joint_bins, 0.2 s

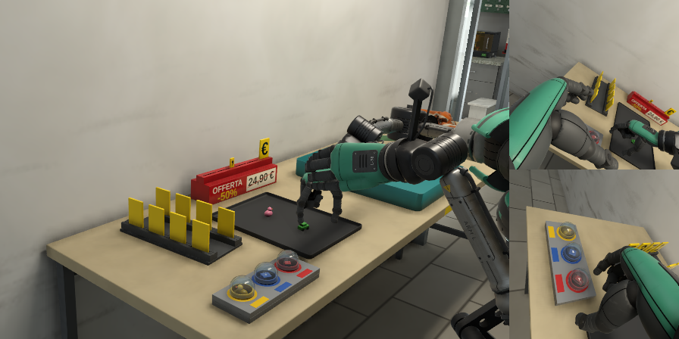R joints 91 63 -77 122 65 -65 55, 507 -135 986, 2 17 -99, 98 19 5, 44, tips 15 6 124, 15 87 125, 6 44 74, -10 40 66, -21 39 59. L joints 59 36 -13 110 83 -77 65, 513 89 1189, -13 -89 -43, -99 11 5, 96, tips 15 12 123, 21 -106 124, 4 -106 125, -13 -107 122, -28 -104 102. Torso joints 223. Base. Camera 748 994 1480, -8 -94 -32, -100 7 5

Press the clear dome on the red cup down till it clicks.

140 147 127 147 141 125 129 116 128 128 128 128 128 128 128 128 128 128 128 128 128 128 128 127 128 128 128 128 128 127 255 128 128 128 128 128 128 128 128 128 128 128 128 128 128 128 128 128 128 128
